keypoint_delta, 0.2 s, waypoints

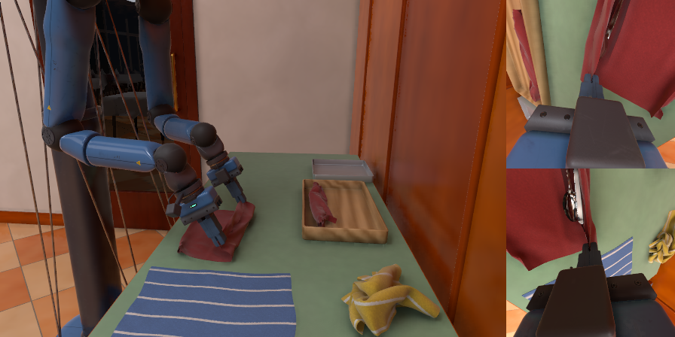R -85 418 795, 48 88 -6, 87 -48 -11, 3. L -41 413 1043, 48 88 -7, -87 48 11, 2. Base. Camera 468, 0 29 96, 100 1 0

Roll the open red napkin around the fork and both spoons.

R486510501506498501513492500 L486512502505498501512492500 B500500500
